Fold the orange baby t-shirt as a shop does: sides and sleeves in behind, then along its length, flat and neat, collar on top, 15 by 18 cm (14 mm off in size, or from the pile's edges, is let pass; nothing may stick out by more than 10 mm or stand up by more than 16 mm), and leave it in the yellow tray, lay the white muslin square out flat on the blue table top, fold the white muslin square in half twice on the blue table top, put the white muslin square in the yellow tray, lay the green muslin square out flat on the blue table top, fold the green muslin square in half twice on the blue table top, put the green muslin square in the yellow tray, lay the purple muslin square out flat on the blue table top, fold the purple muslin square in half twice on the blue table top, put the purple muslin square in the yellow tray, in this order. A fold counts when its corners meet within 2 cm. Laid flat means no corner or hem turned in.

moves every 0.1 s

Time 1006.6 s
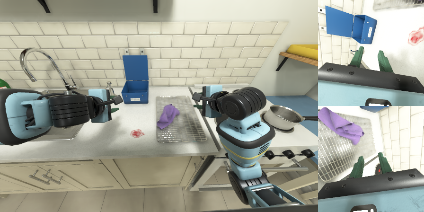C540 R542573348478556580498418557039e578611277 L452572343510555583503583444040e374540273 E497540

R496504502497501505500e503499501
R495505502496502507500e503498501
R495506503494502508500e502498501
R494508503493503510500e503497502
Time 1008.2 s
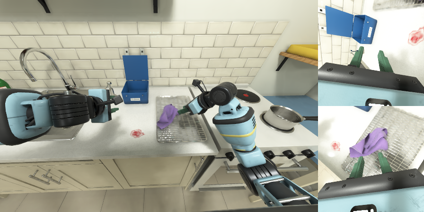C540 R530592352451576544569503572039e586604281 L452572343510555583503583444040e374540273 E497540

R496513499474518517500e508494503
R496512499473519517500e508493503
R497511499471520516500e508493503
R499509499470521515500e507493503
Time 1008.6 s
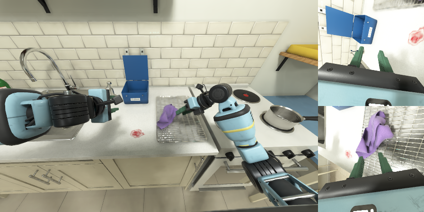C540 R528597352442577527579545540039e590601283 L452572343510555583503583444040e374540273 E497540

R500508499470521514500e507493503
R501507500470521513500e508493502
R502505500470521513500e508493502
R502504500470520512500e507494502
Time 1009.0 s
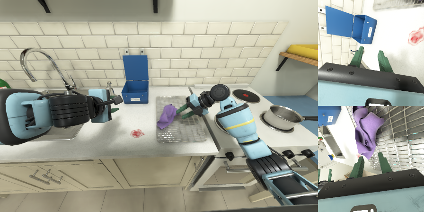C540 R528601352432573511571569483039e593599284 L452572343510555583503583444040e374540273 E497540

R503503501470520511500e507494502
R504501502471520510500e507494502
R505499503471519509500e507493502
R506499503472518508500e506494502
